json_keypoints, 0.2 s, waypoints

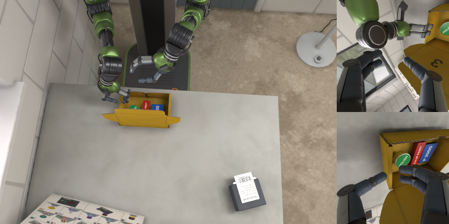R 494 -106 79, 29 34 -89, -10 94 32, 23, tips 0 -20 129, 12 20 131, -12 20 131. L 450 -11 293, 31 -87 -37, 38 47 -79, 46, tips 0 32 145, 12 -31 147, -12 -31 146. Base. Camera 967 145 1435, -31 -2 -95, -5 100 -1
{"right": {"points": [459.0, -147.2, 186.2, 496.1, -126.7, 72.0, 491.7, -86.3, 85.9], "thumb": [0.0, -20.3, 129.3], "index": [11.5, 19.7, 130.8], "middle": [-11.5, 19.8, 130.9]}, "left": {"points": [412.9, 93.8, 337.4, 463.0, 4.6, 266.6, 437.7, -26.8, 319.2], "thumb": [0.0, 32.1, 145.2], "index": [11.5, -31.4, 146.5], "middle": [-11.5, -31.1, 146.4]}, "base": [0.0, 0.0, 0.000]}

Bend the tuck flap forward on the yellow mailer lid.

{"right": {"points": [458.9, -147.2, 166.1, 496.2, -126.8, 51.8, 491.7, -86.0, 65.8], "thumb": [0.0, -21.3, 129.7], "index": [11.5, 19.7, 131.2], "middle": [-11.5, 19.8, 131.3]}, "left": {"points": [417.0, 122.1, 328.5, 473.1, 32.6, 262.6, 466.9, 8.1, 324.0], "thumb": [0.0, 32.4, 145.3], "index": [11.5, -31.5, 146.9], "middle": [-11.5, -31.0, 146.5]}, "base": [0.0, 0.1, 0.000]}
